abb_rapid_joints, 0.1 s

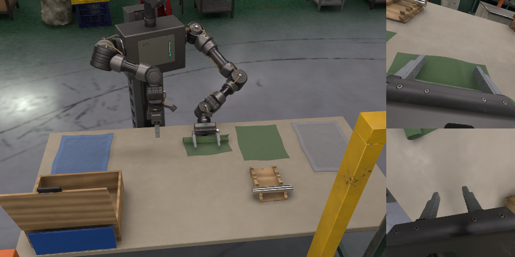R joints 114 18 -119 93 -68 12 93, 593 -188 117, 17 -6 -98, 92 -34 18, 51. L joints 59 24 -87 94 9 -52 -109, 688 39 22, 88 -31 -37, -33 -94 0, 109. Torso joints 641. Base. Camera 1904 -648 1259, -70 35 -63, 43 90 1
T_ROB_R: MoveAbsJ [114.4,18.5,-119.1,93.4,-68.3,11.8,93.2], vmax, fine, tool0;
T_ROB_R: g_MoveTo 50.8;
T_ROB_L: MoveAbsJ [59.4,23.6,-87.4,94.3,8.8,-52.2,-108.7], vmax, fine, tool0;
T_ROB_L: g_MoveTo 108.6;
Set_torso [640.8];
Set_base [0.0,0.0,0.0];

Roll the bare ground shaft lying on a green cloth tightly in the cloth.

T_ROB_R: MoveAbsJ [114.4,18.4,-119.2,93.3,-68.3,11.8,93.1], vmax, fine, tool0;
T_ROB_L: MoveAbsJ [59.5,22.8,-87.0,92.5,7.8,-51.1,-108.3], vmax, fine, tool0;
